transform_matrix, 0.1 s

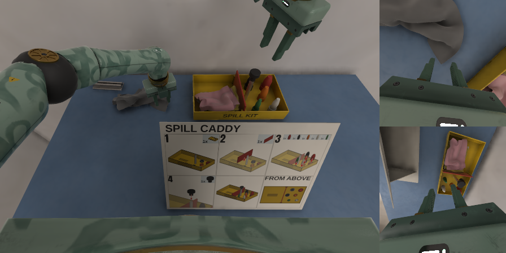R 493 -199 349, 13 0 -99, 90 42 11, 39. L 583 112 56, 10 5 -99, 39 -92 -1, 39. Base. Head 0 57. Camera 110 0 596, 54 0 -84, 0 -100 0
right matrix: -0.418 0.900 0.125 0.493 0.907 0.422 -0.004 -0.199 -0.056 0.112 -0.992 0.349; gripper: 0.039
left matrix: 0.918 0.385 0.095 0.583 0.382 -0.923 0.047 0.112 0.106 -0.007 -0.994 0.056; gripper: 0.039
base: 0.000 0.000 0.000
head: -0.001 0.998

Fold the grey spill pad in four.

left matrix: 0.917 0.387 0.095 0.584 0.384 -0.922 0.047 0.113 0.106 -0.006 -0.994 0.051; gripper: 0.036
